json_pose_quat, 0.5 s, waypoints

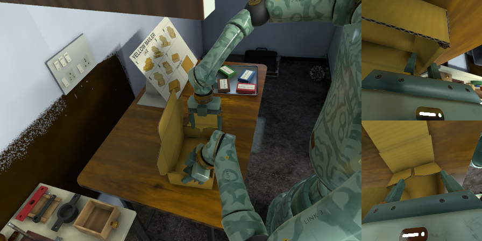R 492 -66 77, -5 14 -99, -100 -6 4, 91. L 505 140 50, 56 5 -83, -14 99 -3, 28. Base. Camera 295 527 730, 32 -64 -70, -93 -33 -13
{"right": {"position": [0.492, -0.066, 0.077], "rotation": [0.032, -0.725, 0.685, 0.065], "gripper": 0.091}, "left": {"position": [0.505, 0.140, 0.050], "rotation": [0.295, -0.071, 0.953, 0.006], "gripper": 0.028}, "base": [0.000, 0.000, 0.000]}

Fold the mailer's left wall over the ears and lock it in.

{"right": {"position": [0.493, -0.068, 0.062], "rotation": [0.038, -0.726, 0.684, 0.057]}, "left": {"position": [0.510, 0.147, 0.037], "rotation": [0.344, -0.064, 0.936, 0.028], "gripper": 0.002}}
